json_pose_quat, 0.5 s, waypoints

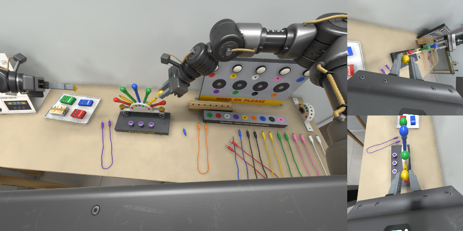R 498 28 222, 9 64 -77, 99 1 12, 21. L 521 387 244, 33 -77 -54, -53 -62 57, 21. Base. Camera 119 -2 642, 54 -2 -84, -4 -100 0
{"right": {"position": [0.498, 0.028, 0.222], "rotation": [0.200, -0.645, -0.683, -0.278], "gripper": 0.021}, "left": {"position": [0.521, 0.387, 0.244], "rotation": [0.391, 0.858, -0.185, 0.277], "gripper": 0.021}, "base": [0.000, 0.000, 0.000]}

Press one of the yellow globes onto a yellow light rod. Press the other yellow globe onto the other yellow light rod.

{"right": {"position": [0.498, 0.027, 0.221], "rotation": [0.200, -0.646, -0.683, -0.278], "gripper": 0.000}, "left": {"position": [0.526, 0.264, 0.228], "rotation": [0.402, 0.842, -0.202, 0.297], "gripper": 0.000}}
